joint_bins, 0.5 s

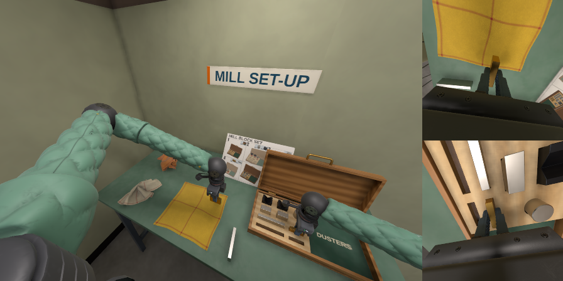R joints 58 53 -84 120 63 -82 -20, 601 -213 901, 0 0 -100, 100 -5 0, 14. L joints 94 49 -119 128 -105 68 -12, 571 181 981, 0 0 -100, 100 -5 0, 14. Torso joints 829. Base. Head 22 32. Camera 147 33 1610, 78 32 -54, 37 -93 0

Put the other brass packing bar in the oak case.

128 128 128 127 128 128 128 60 128 128 128 128 128 128 128 0 128 128 128 128 128 128
